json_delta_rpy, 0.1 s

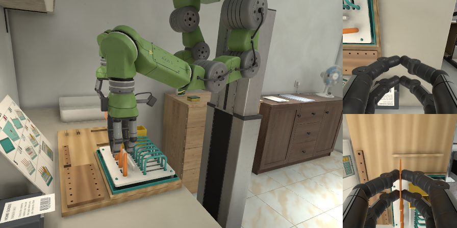R 452 -203 1029, 6 -1 -100, -100 0 -6, 0, tips 19 -5 146, 18 8 146, -18 8 146, -18 -6 146. L 512 288 1015, 0 0 -100, 1 100 0, 0, tips 19 7 146, 18 -6 146, -18 -6 146, -18 7 146. Base. Camera 653 816 1274, -45 -85 -28, -89 45 7

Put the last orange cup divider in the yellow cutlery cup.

{"right": {"position": {"x": -14.2, "y": 18.1, "z": 4.0}, "rotation": {"roll": -0.2, "pitch": 0.2, "yaw": 0.0}}}
